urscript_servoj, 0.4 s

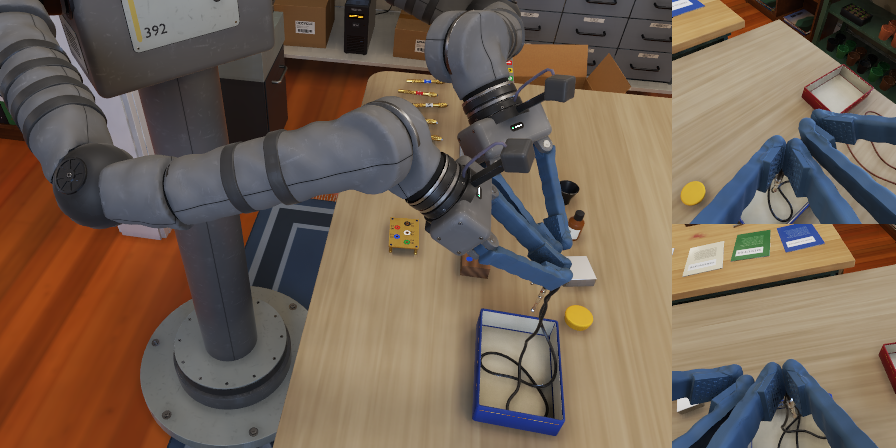R joints 70 2 -56 68 -148 66 -10, 744 154 239, 57 59 -58, 72 -69 0, 0. L joints 65 37 -56 104 62 -95 -100, 713 185 240, 78 -3 -63, -4 -100 0, 0. Camera 976 -288 742, -59 39 -70, 54 84 1
servoj([1.2150, 0.0409, -0.9709, 1.1807, -2.5829, 1.1446, -0.1801]) # right
rq_move(255) # right
servoj([1.1310, 0.6429, -0.9725, 1.8102, 1.0784, -1.6650, -1.7451]) # left
rq_move(255) # left

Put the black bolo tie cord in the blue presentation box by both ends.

servoj([1.0868, 0.0229, -0.9797, 1.1187, -2.6071, 1.0219, -0.2051]) # right
servoj([0.9963, 0.6506, -1.0217, 1.7803, 0.8895, -1.4927, -1.7661]) # left
